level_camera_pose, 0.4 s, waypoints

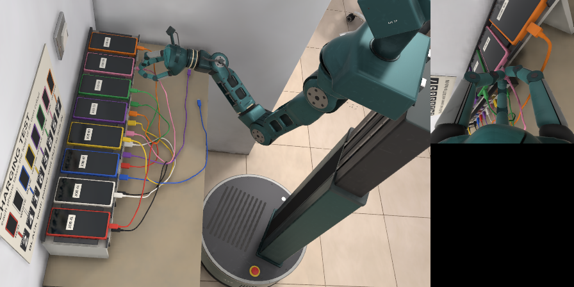R -58 1086 852, -88 48 -2, 48 88 2, 4, tips 0 -3 147, 12 7 152, -11 6 152. Base. Camera 1228, 15 87 47, 99 -17 0
R486771463412548498548588502004t500500500i500500500m500500500 B500500500

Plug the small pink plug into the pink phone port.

R484771463412547498547588501000i486492492m515492491
